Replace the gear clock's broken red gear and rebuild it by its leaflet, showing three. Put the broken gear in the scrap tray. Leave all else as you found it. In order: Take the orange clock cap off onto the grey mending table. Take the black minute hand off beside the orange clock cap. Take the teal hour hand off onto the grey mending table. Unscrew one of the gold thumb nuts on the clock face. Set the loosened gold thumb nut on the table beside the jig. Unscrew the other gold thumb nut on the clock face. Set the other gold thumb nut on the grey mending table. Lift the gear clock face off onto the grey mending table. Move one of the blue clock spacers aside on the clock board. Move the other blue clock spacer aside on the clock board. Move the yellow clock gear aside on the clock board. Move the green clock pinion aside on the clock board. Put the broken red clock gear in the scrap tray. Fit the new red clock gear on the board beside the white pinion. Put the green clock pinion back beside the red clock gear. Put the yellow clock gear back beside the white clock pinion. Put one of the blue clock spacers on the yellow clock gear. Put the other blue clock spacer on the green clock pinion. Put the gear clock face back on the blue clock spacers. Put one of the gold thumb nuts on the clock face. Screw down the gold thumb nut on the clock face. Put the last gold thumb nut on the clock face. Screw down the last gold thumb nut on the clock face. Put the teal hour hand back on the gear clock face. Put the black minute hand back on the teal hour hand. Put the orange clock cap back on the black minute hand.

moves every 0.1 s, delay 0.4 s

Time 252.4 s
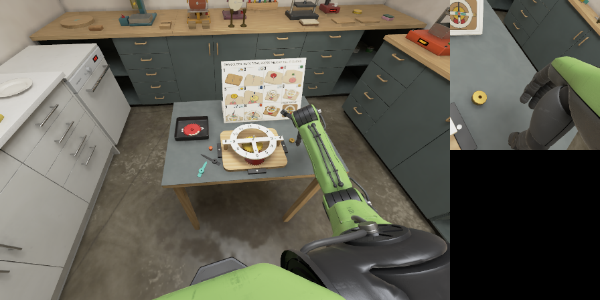C553 R587646376502600499583499556044t515517624i521576625m504576625r488578622e580614291

R537510496501517500500
R537509496500516500500
R535509496500514500500
R529507497501511500500
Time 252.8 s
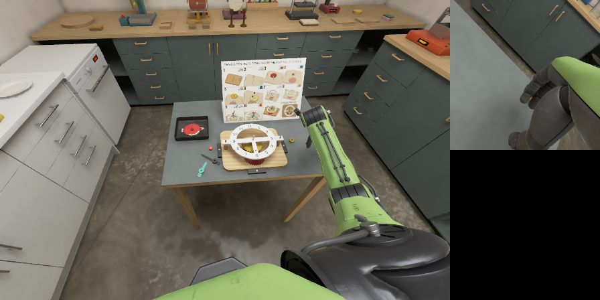C553 R601650375501600499594500534044t515517624i521576625m504576625r488578622e583611292

R521506497501507500500
R512503498
R505501498500501500500
R501499499
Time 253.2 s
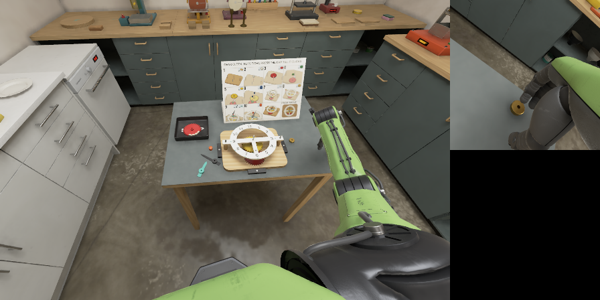C553 R616654374500600499599500511044t515517624i521576625m504576625r488578622e584606296

hold
hold
R501502501500498500500
R502505502500497500500
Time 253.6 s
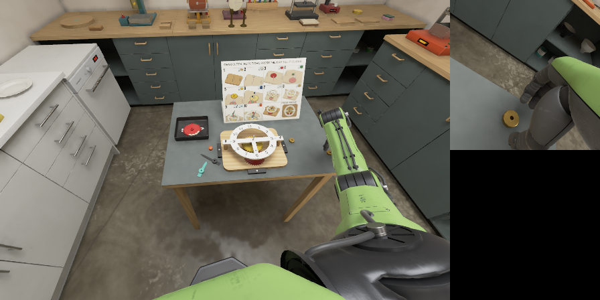C553 R622656373500600500600500505044t515517624i521576625m504576625r488578622e585604298

R502508503500495500500
R501511504500494500500
R501512504500494500500
R500511502500495500500t500504500i500496500m500496500r500495500
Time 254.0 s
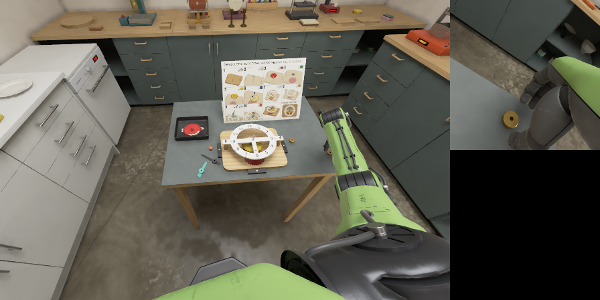C553 R623657373500600500600500506044t515517624i521576625m504576625r488578622e585604298

R500510501500496500500t500505500m500495500
R500509500500497500500i500496500m500495500r500494500
R500505500500498500500t500504500i500496500m500495500r500494500
Rt500503500i500496500m500495500r500494500
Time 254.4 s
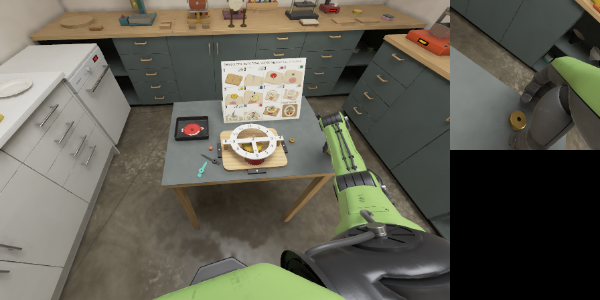C553 R623661375500600500599500514044t515517624i521576625m504576625r488577622e584605298

Rt500504500i500496500m500495500r500494500
Rt500504500i500496500m500495500r500494500
Rt500504500i500496500m500495500r500494500
Rt500504500i500496500m500495500r500494500
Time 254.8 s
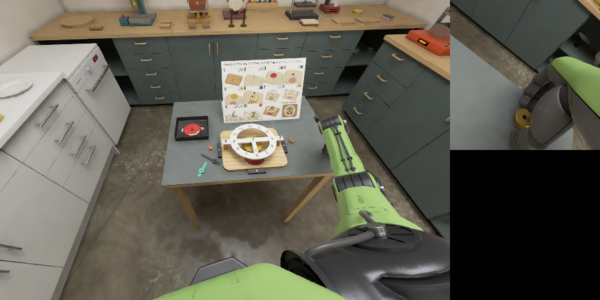C553 R623664375500600499598500518033t515523624i521571625m504570625r488570622e584605297

Rt500501500i500496500m500499500r500494500
Rt500499500i500496500r500494499
Rt500503499i500499500m500498499r500499499
Rt500510498i500498499m500496499
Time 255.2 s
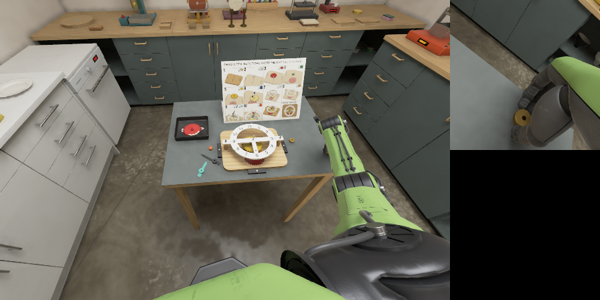C553 R623664375500600499598500518024t515526624i521566625m504564626r488562622e584605297

Rt501513497i500497499r500502500
Ri500496499m500496499
Ri500495499m500495498
Rt500509498m500494498r500499500
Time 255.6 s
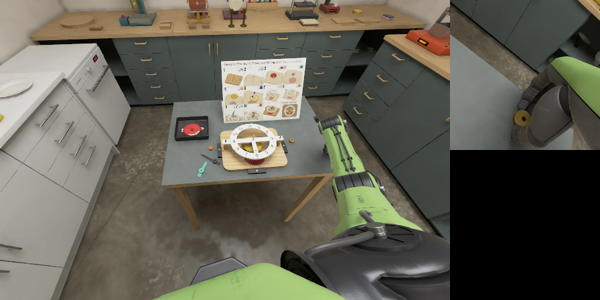C553 R623664375500600499598500518023t515526624i521564625m504563626r488557621e584605297

hold
hold
R499496500500501500500
R499492500500502500500
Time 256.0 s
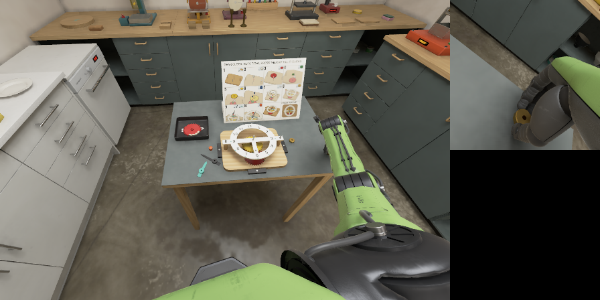C553 R623664375500600499598500518020t516529624i521564625m504564626r488558621e584605297

R497486501501503500500
R493483501501503500500
R481483503500498500500
R469484504500492500500
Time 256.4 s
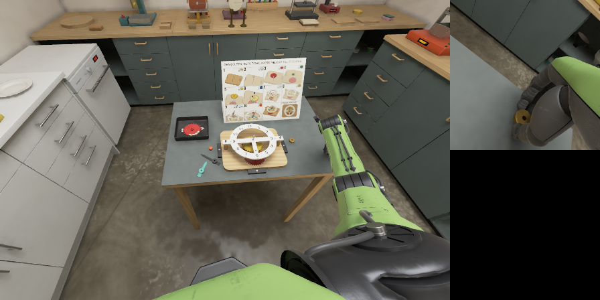C553 R623663375500600499599500517020t516528624i521563625m504563626r488557621e584605297

R459486506500487500500
R456486507500484500500
R456487507499482500500t500512497i499494498m501494497
R457487507499482500500t500513497
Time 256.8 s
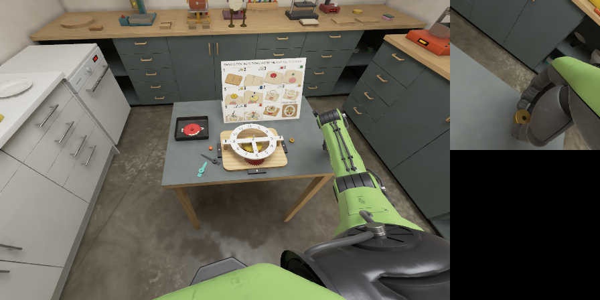C553 R618657376500600500599500517020t516528624i521563625m504563626r488557621e584605297

R459488507500482500500t500509498i499496499m501494498
R459488508500482500500i500496499
R459488507500482500500
R458488507500482500500
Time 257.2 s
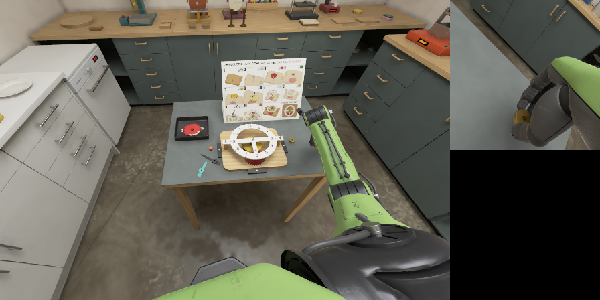C553 R601651378501600500592500539020t516528624i521563625m504563626r488557621e582610294

R459489507500482500500
R459490507500482500500
R463491507500484500500
R468493506500487500500
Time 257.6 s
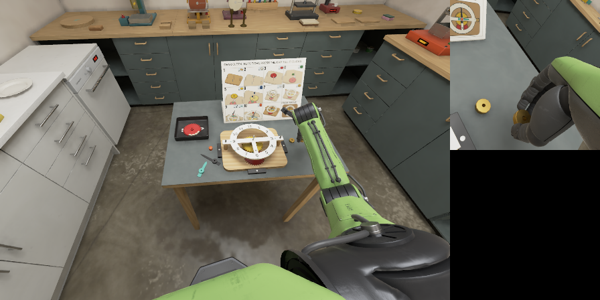C553 R584646380501600500579499561020t516528624i521563625m504563626r488557621e578613293

R476497504500490501500
R483499503500493500500
hold
R497500501
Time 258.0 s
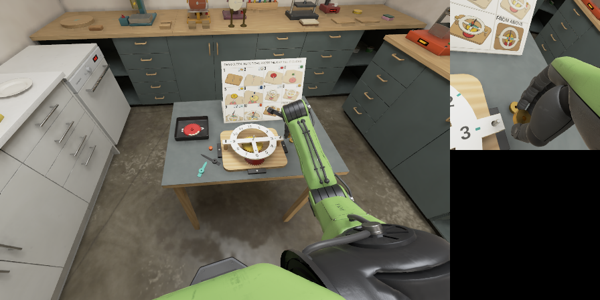C553 R569642383501600500562499579020t516528624i521563625m504563626r488557621e571616294

R499500500
hold
R499500500500500500500
R498503500500499500500
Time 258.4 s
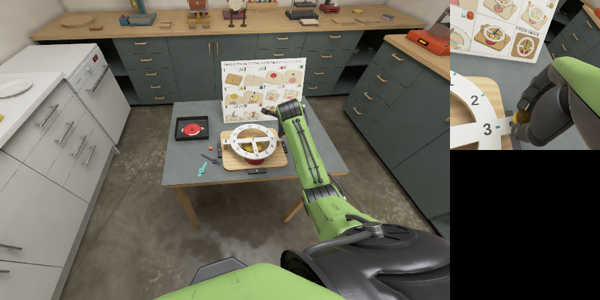C553 R563641384501600500555500584020t516528624i521563625m504563626r488557621e567617295

R498506501
R498507500500499500500
R499506500
hold
R500503500500500500500t500511497i499495498m500494497
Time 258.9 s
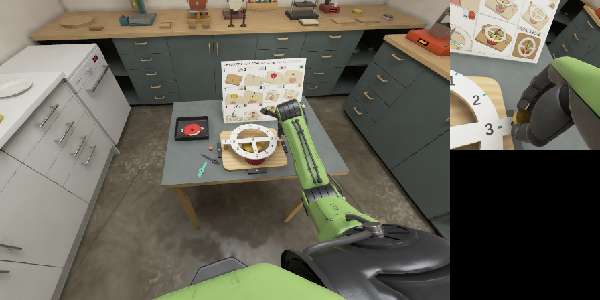C553 R563642384500600500554500584020t516528624i521563625m504563626r488557621e567618295

R500503500t500512497i499494498m500493497
Rt500514496
hold
R500500499
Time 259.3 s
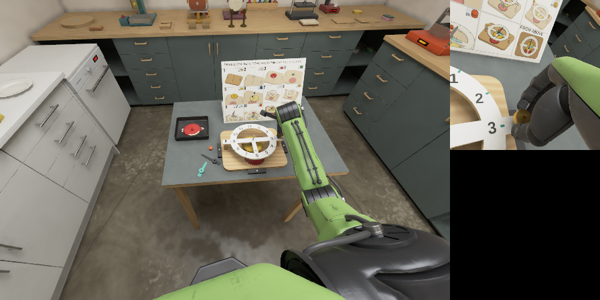C553 R562643385500600501553499585020t516528624i521563625m504563626r488557621e567618295

R500497499
R500495500500501500500
R500493500t499509498i500497499m501494498
R500495500
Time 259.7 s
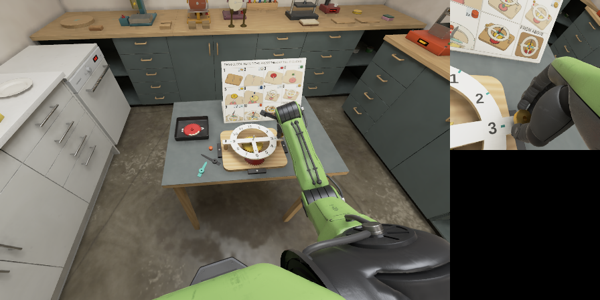C553 R562643385500600501553499585019t516528624i521563625m504563625r488557621e567618295

hold
Rm500494498
hold
hold
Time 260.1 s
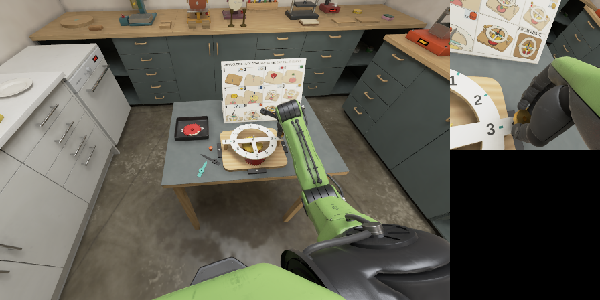C553 R562641384500600501554499584020t515528624i521563625m504563626r488557621e567618295

R500502500
R500505500
R500507500
R500506500500499500500
hold
